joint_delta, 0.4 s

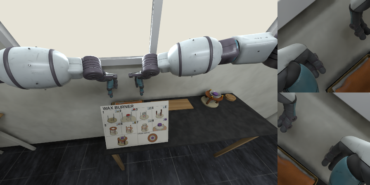R joints 121 41 -113 118 60 -62 78, 661 -59 273, -3 0 -100, 99 17 -3, 71, tips 21 13 153, 30 104 155, 6 104 155. L joints 119 50 -110 120 58 -63 72, 658 128 274, -2 0 -100, -99 16 2, 71, tips 21 -13 153, 30 -104 155, 6 -104 155. Torso joints 532. Base. Head -5 42. Camera 158 -7 695, 74 -6 -67, -9 -100 0

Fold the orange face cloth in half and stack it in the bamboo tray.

R528510513511538485482508t500495500i500503500m500504500 L531508509508543484481508t500504500i500497500m500497500 B500500500
